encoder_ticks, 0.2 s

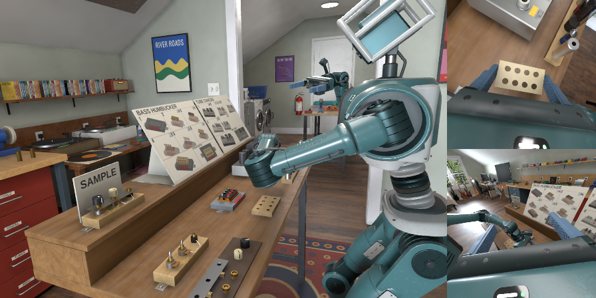R joints 14 50 45 144 -72 74 -3, 314 -231 414, 64 75 -13, 76 -63 13, 110. L joints 67 12 -84 95 -118 57 10, 434 -136 65, 17 -57 -80, -95 -30 1, 92. Torso joints 387. Base. Camera 127 990 458, 40 -89 -23, -92 -40 -5
2209,2614,2562,3684,1228,2895,2014,110,2810,2188,1097,3132,708,2698,2164,92,387,0,0,2048

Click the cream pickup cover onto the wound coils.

2211,2617,2562,3684,1229,2895,2016,110,2817,2214,1099,3160,653,2724,2287,82,386,0,0,2048
